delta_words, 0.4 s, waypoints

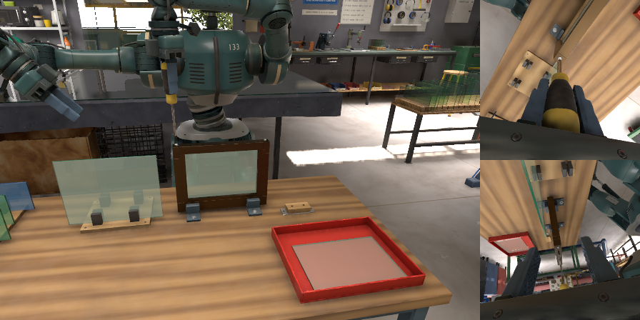R -401 202 727, 62 76 21, -31 0 95, 53. L -172 149 769, 2 100 0, 53 -1 -85, 29. Base. Camera 1279, 0 41 91, 100 -1 0

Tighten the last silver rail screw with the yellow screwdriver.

R right 0 L right 2 up 1 ccw 54 tipleft 1 close 28 B500500500
